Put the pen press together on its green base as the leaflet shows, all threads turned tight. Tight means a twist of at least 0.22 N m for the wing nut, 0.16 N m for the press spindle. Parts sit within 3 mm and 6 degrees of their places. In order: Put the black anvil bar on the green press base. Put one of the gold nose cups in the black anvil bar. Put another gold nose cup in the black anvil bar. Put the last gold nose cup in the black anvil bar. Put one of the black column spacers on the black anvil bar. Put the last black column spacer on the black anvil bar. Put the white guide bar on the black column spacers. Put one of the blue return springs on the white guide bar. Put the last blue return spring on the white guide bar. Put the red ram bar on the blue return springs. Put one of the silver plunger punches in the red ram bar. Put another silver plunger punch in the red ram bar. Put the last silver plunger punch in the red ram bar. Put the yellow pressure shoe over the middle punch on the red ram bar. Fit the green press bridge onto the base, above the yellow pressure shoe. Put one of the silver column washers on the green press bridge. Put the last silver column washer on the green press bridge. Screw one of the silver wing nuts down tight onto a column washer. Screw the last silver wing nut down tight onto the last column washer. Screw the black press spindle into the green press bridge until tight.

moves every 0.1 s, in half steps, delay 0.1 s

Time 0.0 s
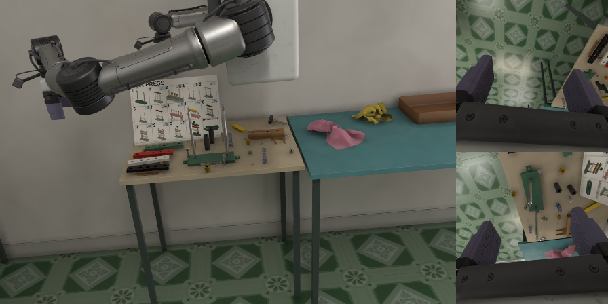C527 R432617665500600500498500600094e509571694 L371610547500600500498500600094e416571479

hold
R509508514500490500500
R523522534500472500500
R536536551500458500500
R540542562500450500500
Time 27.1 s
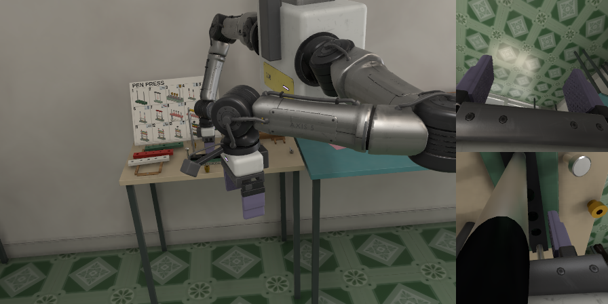C527 R466706662500600495502495400041e492586687 L498617420500600500471500596094e576575394

Re499500502 L500528500e500528500
Re499500502 L500532500e500534500
Re501498503 L500536500e500538500
Re501498503 L500540500e500540500
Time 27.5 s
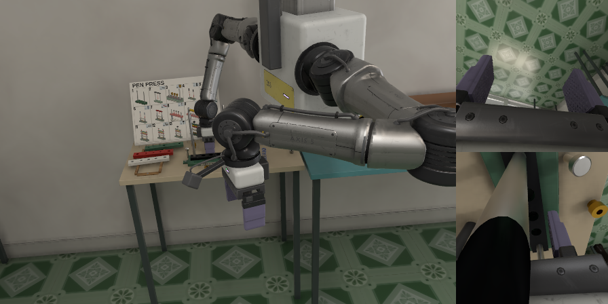C527 R466706662500600495502495400041e492586687 L498623420500600500471500596094e576580394

Re502498501 L500540500e500540500
Re502500501 L500542500e500540500
Re503500499 L500544500e500540500
Re501500498 L500544500e500540500
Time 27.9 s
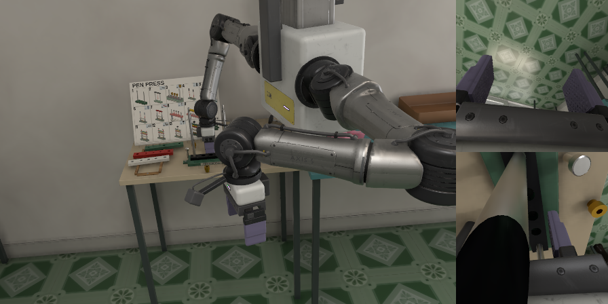C527 R466706662500600495502495400041e492586687 L498633420500600500471500596094e576591394

Re502500496 L500542500e500540500
Re502500496 L500542500e500540500
Re503500495 L500540500e500540500
Re503500495 L502536501e500540500
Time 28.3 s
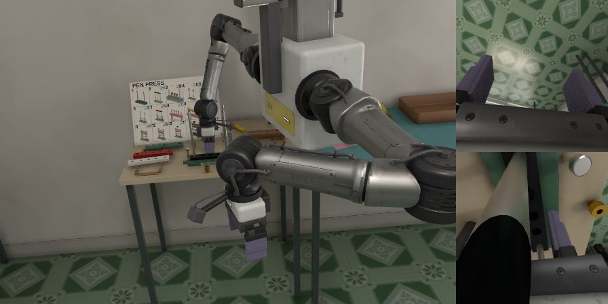C527 R466706662500600495502495400041e493586687 L498642420500600500471500596094e576599394

Re504500493 L500530500e500540500
R500502500e503500495 L500526500e500534500
Re503500495 L500522500e500524500
L500518500e500516500
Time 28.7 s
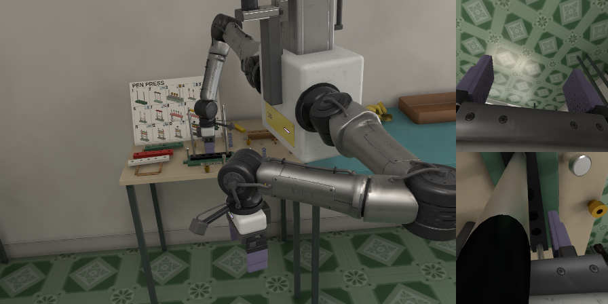C527 R466706662500600495502495400041e493586685 L498647420500600500471500596094e576606394

L500512500e500510500
L500506500e500506500
hold
hold
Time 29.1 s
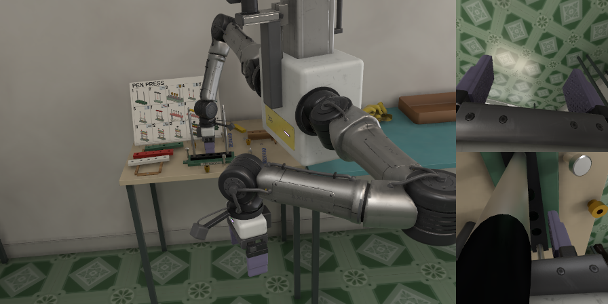C527 R466706662500600495502495400041e494586685 L498649420500600500471500596094e576608394

hold
R498468504500502500497
R494432506501504498500
R493406510501504498500
R494398508499506497500
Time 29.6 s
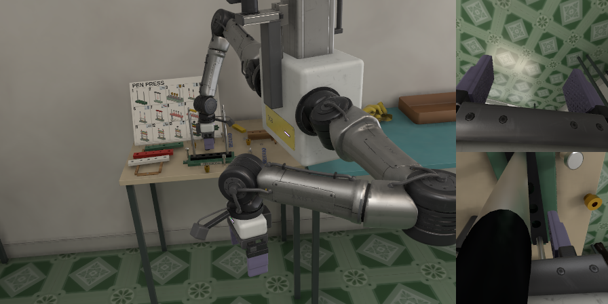C527 R465697662501600495501495400038e495574682 L498649420500600500471500596094e576608394

R494394508500506496500e541412470
R492394507500506496500
R492394507500506496500
R494394508500506496500e577450482
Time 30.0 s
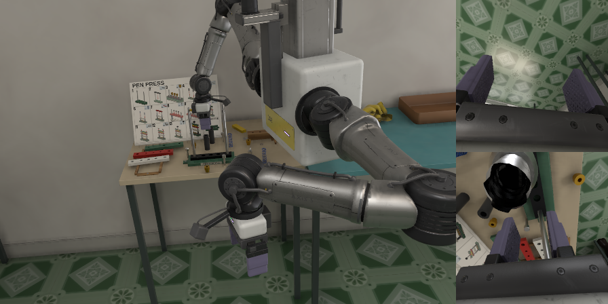C527 R464677664503600496497496400038e502560677 L498649420500600500471500596094e576608394

R493394505500506496500e593474495
R494404499500508496500e590502509
R493452478501510494500e543520516
R494508456502512492500e483522516
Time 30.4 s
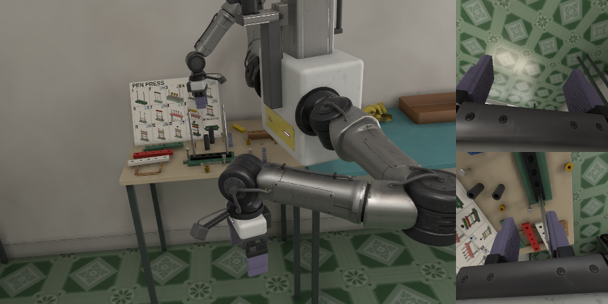C527 R463653664505600496491496401038e521554676 L498649420500600500471500596094e576608394

R495560445501510494500
R498586447502508496500
R501596451502506496500
R502596454502506496500
